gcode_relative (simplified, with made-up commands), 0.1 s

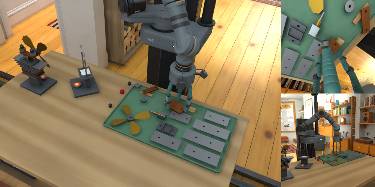R 355 207 35, 0 0 -100, -25 -97 0, 72. Base. Camera 1233 449 899, -67 -32 -67, -45 89 3

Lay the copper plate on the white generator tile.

G91 G1 X-0.1 Y-0.1 Z-1.7
